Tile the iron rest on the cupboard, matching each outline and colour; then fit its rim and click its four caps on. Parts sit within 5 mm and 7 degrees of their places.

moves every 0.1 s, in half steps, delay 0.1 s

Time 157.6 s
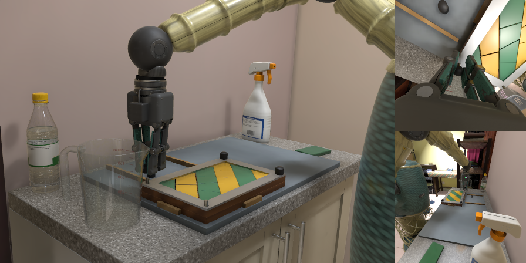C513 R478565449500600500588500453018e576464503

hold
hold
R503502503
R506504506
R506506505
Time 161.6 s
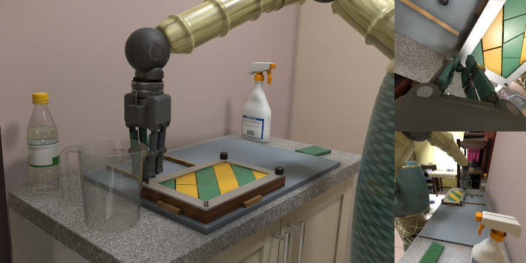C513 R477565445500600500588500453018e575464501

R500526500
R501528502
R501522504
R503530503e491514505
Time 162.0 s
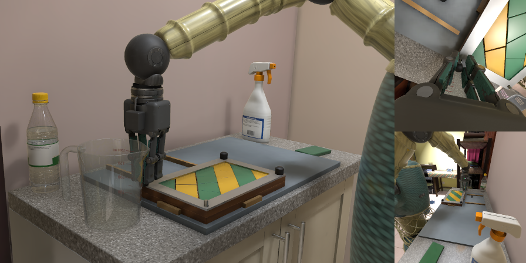C513 R476568445500600500588500453018e574465501

R503534503
R501518504
R501494504
R501480502
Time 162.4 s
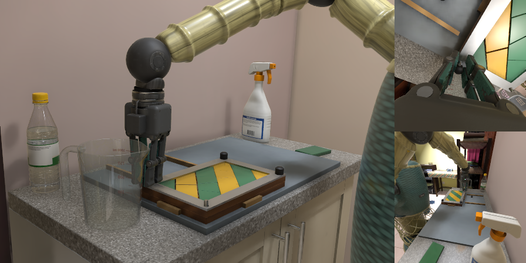C513 R476570445499600499588500453018e573466502

R503472503
R503480503
hold
R497500499
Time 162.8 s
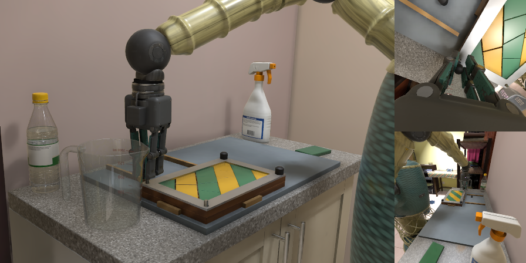C513 R477565446500600500588500453018e575464501

hold
hold
hold
R506502511
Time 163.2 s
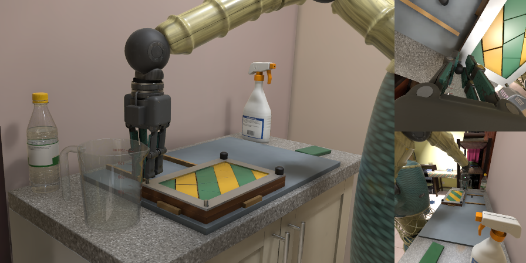C513 R477565445500600500588500453018e575464501

R510502518
R507504515
R502506506
R500508500
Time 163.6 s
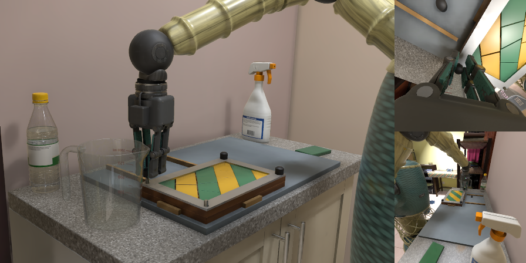C513 R478566448500600500588500453018e576464503

R500508500
R500506500
R500506500
R500508500e495508506
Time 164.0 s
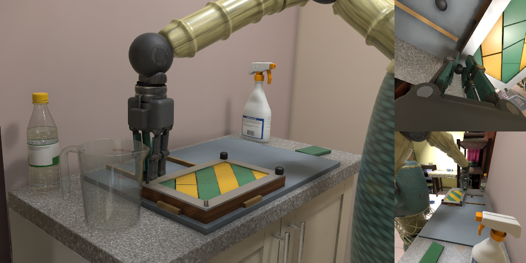C513 R478568448500600500588500453018e576465503

hold
R500502500
hold
hold
hold
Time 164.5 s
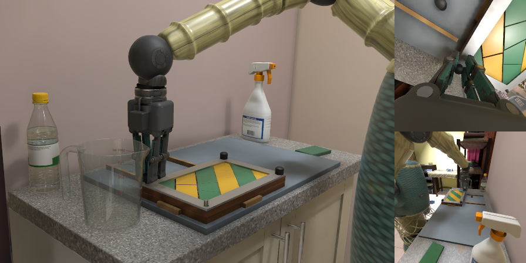C513 R478569448500600500588500453018e575466503

R500502500
R500502500500500500510
R500502500500500500509
hold
hold
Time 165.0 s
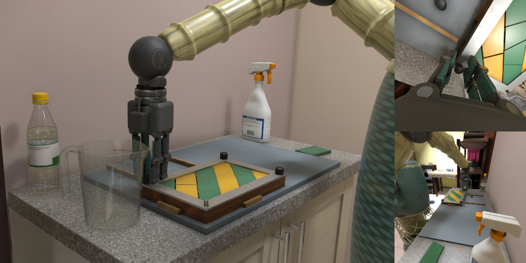C513 R478569448500600500588500453027e575466503

hold
R498500494
R497498490
R494498489
R494498489
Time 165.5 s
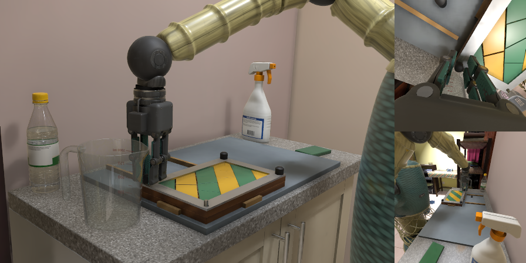C513 R477569447500600500588500453027e574466503

R496500493
hold
hold
hold
R500500500500500500481
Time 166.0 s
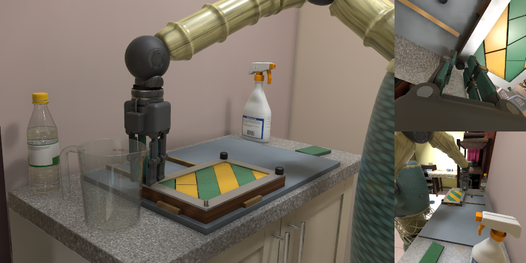C513 R477569446500600500588500453027e573466502

hold
hold
hold
hold
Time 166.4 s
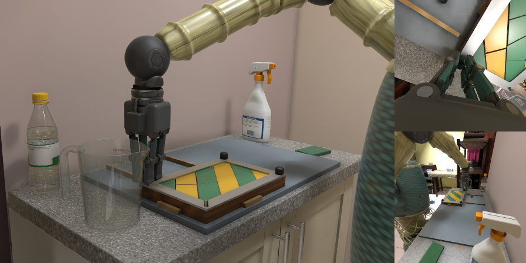C513 R476569446500600500588500453015e573466502

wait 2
R499502498
R499506498
R500510500
R500516500
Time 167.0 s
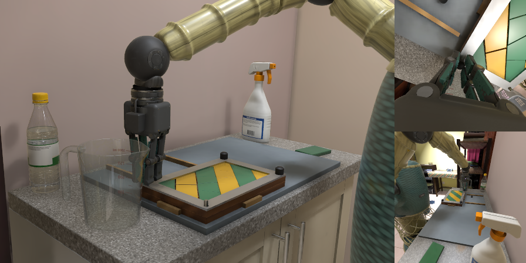C513 R476569446500600500588500453015e573466501

R500520500
R500522500
hold
hold
